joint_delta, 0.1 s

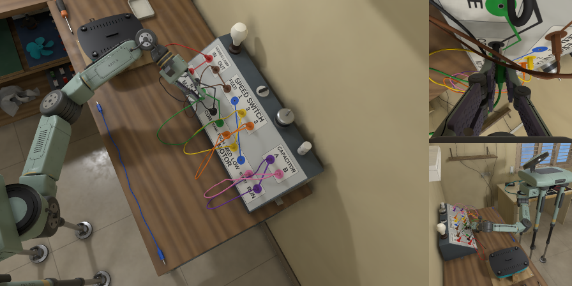R joints -69 81 64 71 -129 -81 -79, 818 180 129, 39 -80 -45, 81 8 57, 13. Torso joints 561. Base. Camera 531 -303 1008, 26 31 -91, 88 -46 10

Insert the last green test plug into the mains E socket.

R512496499460505484527490 B500500500
